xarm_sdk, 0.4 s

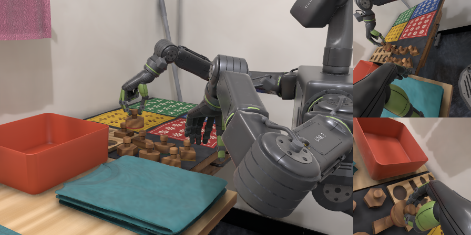R 596 -146 882, -1 2 -100, 96 28 -1, 17, tips 15 30 124, 23 61 125, 6 62 125, -10 43 56, -22 42 51. L 299 151 892, 0 0 -100, -50 87 0, 96, tips 15 12 123, 21 -106 124, 4 -106 125, -13 -107 122, -28 -104 102. Base. Camera 193 991 1201, 21 -94 -27, -97 -23 2
right.set_servo_cartesian([596.0, -146.1, 881.8, -179.7, -1.0, 106.3])
right.set_gripper_position(149)
right.move_thumb(15.1, 29.7, 124.0)
right.move_index(23.3, 61.3, 125.2)
right.move_middle(6.3, 61.9, 125.0)
right.move_ring(-9.7, 42.9, 55.9)
right.move_little(-21.9, 41.9, 51.1)
left.set_servo_cartesian([298.6, 150.7, 891.5, 179.8, -0.2, -150.2])
left.set_gripper_position(850)
left.move_thumb(15.0, 12.0, 123.1)
left.move_index(21.1, -105.7, 124.2)
left.move_middle(4.0, -106.2, 125.3)
left.move_ring(-12.6, -106.9, 121.5)
left.move_little(-28.1, -104.4, 102.2)
base.move(0.0, 0.0, 0.0)

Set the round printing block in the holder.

right.set_servo_cartesian([653.2, -117.1, 875.6, -180.1, -1.0, 106.5])
right.set_gripper_position(17)
right.move_thumb(17.0, 50.2, 117.2)
right.move_index(21.7, 51.6, 121.9)
right.move_middle(5.9, 52.3, 120.9)
right.move_ring(-10.2, 42.5, 56.0)
right.move_little(-21.3, 41.1, 51.9)
left.set_servo_cartesian([298.4, 150.9, 891.5, 179.9, -0.2, -150.2])
